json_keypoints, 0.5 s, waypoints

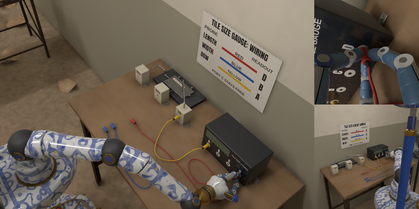R 673 -504 44, 96 -1 -29, -29 8 -96, 8, tips 0 -14 144, 9 5 145, -9 5 144. Base. Camera 25 -820 1166, 42 53 -73, 80 -61 1
{"arm": {"points": [558.1, -502.8, 78.2, 677.0, -505.1, 56.9, 669.0, -503.0, 30.3], "thumb": [0.0, -14.3, 144.4], "index": [9.4, 5.0, 145.1], "middle": [-9.3, 5.2, 144.4]}, "base": [0.0, 0.0, 0.000]}

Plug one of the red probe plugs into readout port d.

{"arm": {"points": [572.6, -497.8, 76.7, 690.3, -502.2, 51.8, 684.6, -502.6, 32.6], "thumb": [0.0, 1.4, 135.9], "index": [-12.3, -7.4, 129.2], "middle": [11.9, -7.3, 129.3]}}
